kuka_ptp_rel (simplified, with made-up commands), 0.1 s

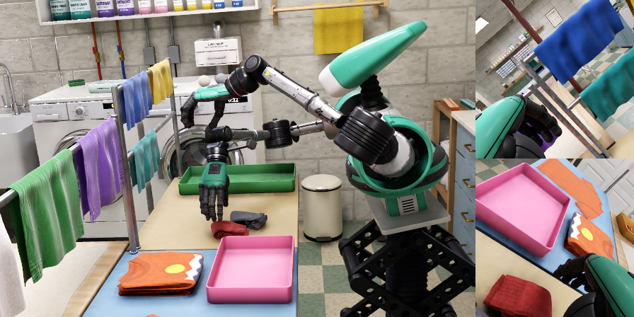R joints 86 21 -68 87 88 -70 -21, 516 70 77, 0 0 -100, 15 99 0, 92, tips 15 -7 124, 21 100 126, 4 100 125, -13 101 122, -27 97 106. L joints 150 61 -104 112 84 -61 43, 543 173 353, 38 -9 -92, -89 23 -39, 32, tips 15 -23 124, 21 -70 125, 4 -71 126, -12 -71 122, -27 -74 109. Torso joints 200. Base. Camera 369 1550 675, 6 -96 -29, -100 -4 -8

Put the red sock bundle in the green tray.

R: PTP_REL {A1 -0.41, A2 -0.06, A3 -0.17, A4 -0.04, A5 -0.27, A6 0.38, A7 -0.33}
R: GRIP(91.6)
L: PTP_REL {A1 -0.19, A2 -0.47, A3 0.30, A4 -1.06, A5 -0.03, A6 0.40, A7 -0.54}
L: GRIP(32.7)
